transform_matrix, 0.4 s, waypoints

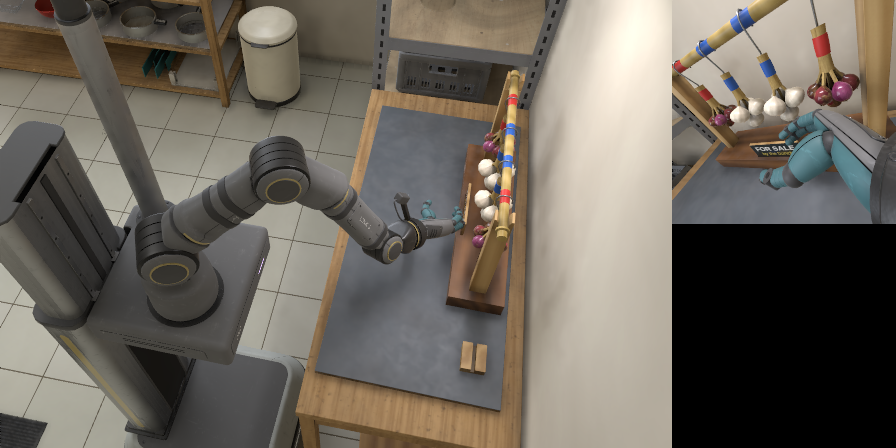R 530 324 142, 1 92 -39, 99 -7 -13, 49, tips 13 8 104, 18 70 105, 3 70 105. Base. Camera 472 -500 1219, -12 56 -82, 98 21 0
matrix: 0.145 0.989 0.011 0.530 0.388 -0.067 0.919 0.324 0.910 -0.129 -0.393 0.142; gripper: 0.049; thumb: 0.013 0.008 0.104; index: 0.018 0.070 0.105; middle: 0.003 0.070 0.105
base: 0.000 0.000 0.000

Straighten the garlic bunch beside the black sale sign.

matrix: 0.168 0.965 0.202 0.529 0.339 -0.249 0.907 0.331 0.926 -0.084 -0.369 0.164; gripper: 0.041; thumb: 0.013 0.012 0.105; index: 0.018 0.067 0.105; middle: 0.003 0.067 0.105
